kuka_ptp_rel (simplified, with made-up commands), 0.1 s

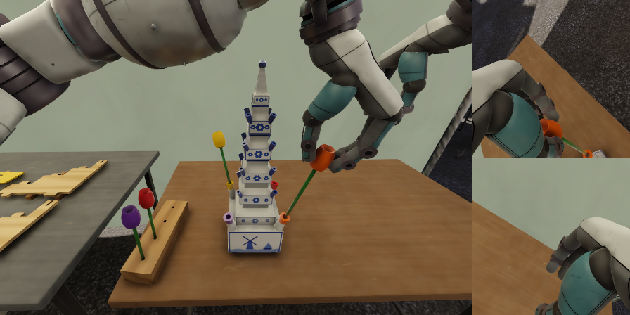R joints 143 57 -74 109 83 -88 43, 727 -232 1143, 1 0 -100, 98 17 1, 49, tips 21 23 153, 29 93 154, 6 93 154. L joints 147 29 -77 113 108 -79 -3, 559 -79 1105, 15 22 -96, -2 97 22, 22, tips 21 -36 153, 30 -79 154, 6 -79 154. Torso joints 267. Head 10 28. Camera 272 16 1244, 87 15 -47, 17 -98 0

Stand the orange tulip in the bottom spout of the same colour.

R: PTP_REL {A1 0.05, A2 -0.04, A3 0.02, A4 -0.05, A5 0.02, A6 -0.04, A7 -0.02}
R: GRIP(49.6)
L: PTP_REL {A1 0.36, A2 0.24, A3 -0.60, A4 0.10, A5 0.19, A6 0.49, A7 -0.23}
L: GRIP(7.3)
